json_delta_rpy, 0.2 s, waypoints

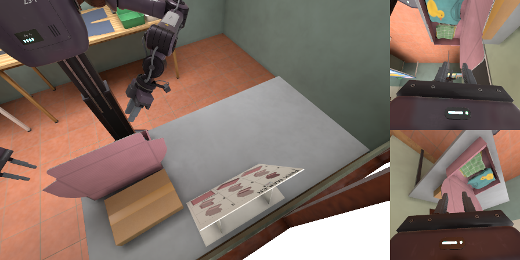R 411 -268 276, 25 49 -84, -78 61 13, 34. L 436 152 383, 4 -68 -73, 100 -2 7, 35. Base. Camera 929 186 885, -51 23 -83, 47 88 -4

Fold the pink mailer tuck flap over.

{"right": {"position": {"x": 14.9, "y": -0.6, "z": 4.5}, "rotation": {"roll": -0.2, "pitch": -2.0, "yaw": 7.0}}, "left": {"position": {"x": 12.2, "y": 4.2, "z": -0.5}, "rotation": {"roll": -0.7, "pitch": 0.8, "yaw": 0.0}}, "base": {"forward": 0.0, "left": 0.1, "turn_left": 0.0}}
